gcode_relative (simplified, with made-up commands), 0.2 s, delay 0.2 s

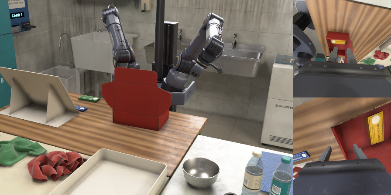R 447 -25 119, 0 0 -100, 24 97 0, 70. L 476 343 253, 2 -49 -87, 100 5 0, 30. Base. Camera 1903 727 751, -86 -36 -36, -39 92 2

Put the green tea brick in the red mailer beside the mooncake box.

T1 G91 G1 X-8.2 Y-42.4 Z0.2 A0.0 B0.2 C-7.4 S70.5
